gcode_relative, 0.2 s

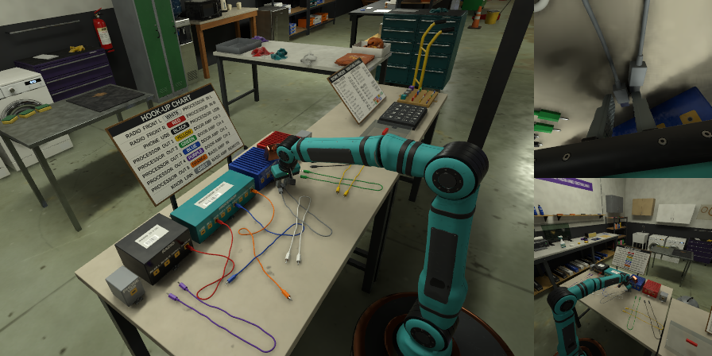R 665 -331 15, 25 -28 -93, 74 67 0, 25. Base. Camera 362 739 815, 27 -78 -57, -96 -29 -5

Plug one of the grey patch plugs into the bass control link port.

G91 G1 X-5.2 Y6.0 Z-0.2 A0.0 B0.0 C0.0 S0.0
